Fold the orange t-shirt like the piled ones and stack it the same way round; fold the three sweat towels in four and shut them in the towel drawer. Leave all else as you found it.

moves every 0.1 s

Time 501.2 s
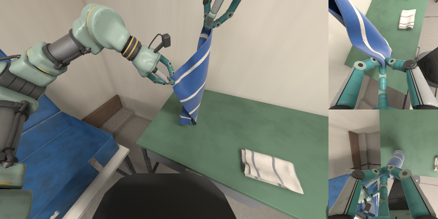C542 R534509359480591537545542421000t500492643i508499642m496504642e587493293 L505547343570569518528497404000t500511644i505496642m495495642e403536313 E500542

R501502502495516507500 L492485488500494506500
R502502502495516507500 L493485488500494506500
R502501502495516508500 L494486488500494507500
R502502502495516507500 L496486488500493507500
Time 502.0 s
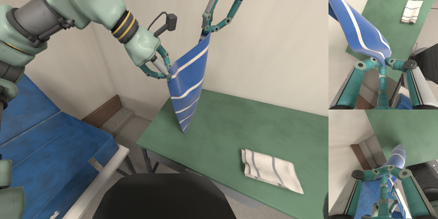C542 R535511361480592534507536407000t500492643i508498642m496504643e586494295 L501538336557578527543500410000t500511644i505496642m495495642e404520308 E500542

R501504503496515506500 L496481488498492505500
R501504503496515505500 L496481488498492505500
R501504503496515505500 L497480488497492505500
R501504503496516505500 L497480489498492506500
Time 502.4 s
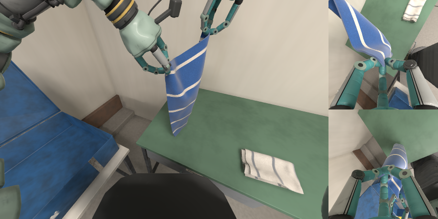C542 R536513363480592533489532406000t500492643i508498642m497504642e585495296 L500533333550582529551500414000t500511644i505496642m495495642e407513305 E500542

R501505503495516506500 L497479488498492506500
R501504502496516506500 L497480488498492506500
R501504502496515505500 L497480489498492505500
R501504502496515505500 L497481490498492505500
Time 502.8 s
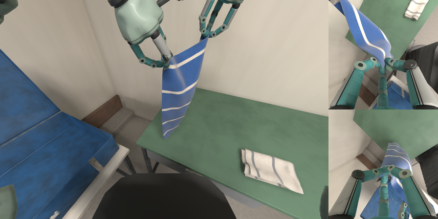C542 R536515364480593532471526408000t500492643i508498642m497504642e585496298 L499527330542585531558502419000t500511644i505496642m495495642e410504302 E500542

R501504502496515505500 L497481490498492505500
R501504502495516505500 L497482490498492505500
R501503502496516505500 L497483491498492505500
R501503502496516505500 L498485491498492505500
